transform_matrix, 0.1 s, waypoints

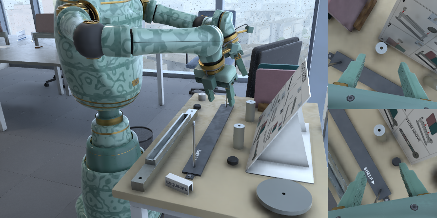R 568 -254 222, 12 39 -91, 95 -30 -1, 58. L 580 91 218, 39 13 -91, 32 -95 0, 58. Base. Camera 743 -1126 559, -35 85 -38, 93 37 -4
right matrix: 0.279 0.953 0.118 0.568 0.868 -0.303 0.394 -0.254 0.411 -0.008 -0.911 0.222; gripper: 0.058
left matrix: 0.866 0.319 0.386 0.580 0.290 -0.948 0.132 0.091 0.408 -0.003 -0.913 0.218; gripper: 0.058
base: 0.000 0.000 0.000

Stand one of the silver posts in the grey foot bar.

right matrix: 0.279 0.953 0.119 0.568 0.869 -0.303 0.391 -0.254 0.409 -0.006 -0.912 0.222
left matrix: 0.864 0.321 0.387 0.578 0.289 -0.947 0.140 0.094 0.412 -0.010 -0.911 0.125
base: 0.000 0.000 0.001
